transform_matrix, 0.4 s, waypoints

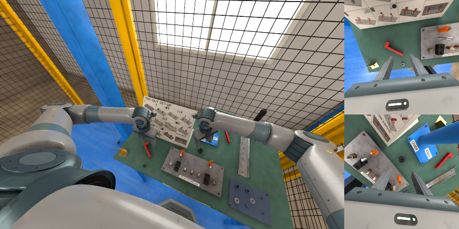R 529 -13 1018, 8 -13 -99, 71 -69 15, 72. L 403 305 1013, 0 0 -100, 0 -100 0, 60. Base. Camera 130 33 1667, 63 26 -73, 39 -92 0
right matrix: 0.702 0.707 0.082 0.529 0.711 -0.691 -0.130 -0.013 -0.035 0.150 -0.988 1.018; gripper: 0.072
left matrix: 1.000 0.002 0.005 0.403 0.002 -1.000 0.003 0.305 0.005 -0.003 -1.000 1.013; gripper: 0.060
base: 0.000 0.000 0.000

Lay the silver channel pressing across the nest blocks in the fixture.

right matrix: 0.899 0.353 0.259 0.596 0.384 -0.920 -0.079 -0.161 0.211 0.171 -0.963 0.967; gripper: 0.084
left matrix: 1.000 0.003 0.005 0.403 0.003 -1.000 0.005 0.305 0.005 -0.005 -1.000 1.012
